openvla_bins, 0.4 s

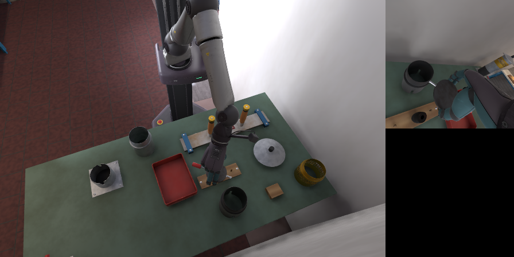R 87 162 824, 1 53 85, -36 79 -49, 72, tips 15 4 124, 24 92 125, 6 91 125, -10 42 56, -22 42 51. Base. Camera 987, -2 -52 -86

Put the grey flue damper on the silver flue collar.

56 129 143 128 143 155 154 128 128 128 128 128 128 128 128 128 128 128 128 128 128 128 128 128 128
